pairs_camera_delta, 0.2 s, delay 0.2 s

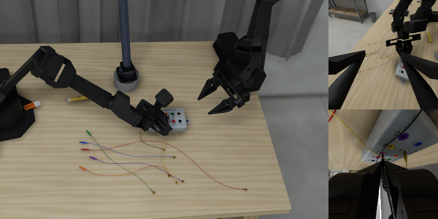R 10 30 1657, 50 2 87, -65 -65 39, 4. L 139 -15 1513, -79 60 11, -45 -69 57, 66. Camera 1402, 9 -60 -80

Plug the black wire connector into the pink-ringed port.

R: position x=+0 y=+0 z=+0 grip=-4 | L: position x=+0 y=+0 z=+0 rotation rx=+0.0 ry=-0.1 rz=+0.0
